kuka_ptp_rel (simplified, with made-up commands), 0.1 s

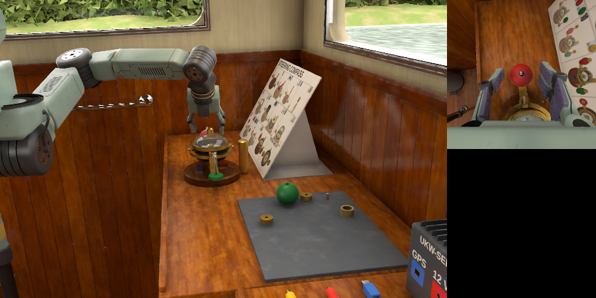R joints -76 108 81 113 103 104 -110, 681 257 930, 15 57 -81, 96 -26 0, 67. Torso joints 578. Base. Camera 437 -937 1266, 22 92 -32, 97 -25 -4

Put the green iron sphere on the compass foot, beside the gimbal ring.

PTP_REL {A1 0.45, A2 1.29, A3 -2.03, A4 -0.62, A5 -1.48, A6 0.46, A7 1.94}
